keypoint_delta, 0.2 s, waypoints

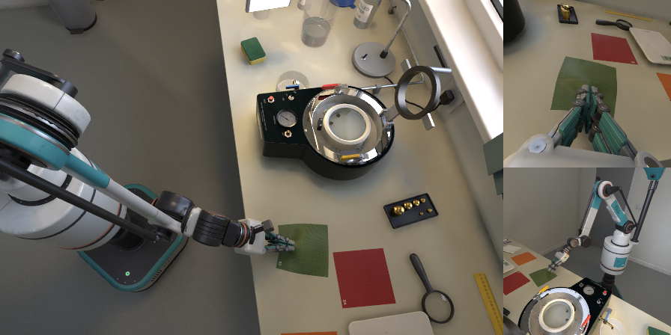R 105 912 130, 76 64 -7, -9 0 -100, 2. Camera 1843, 1 93 37, 100 -1 0

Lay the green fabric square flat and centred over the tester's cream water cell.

R501502500499501495500501504
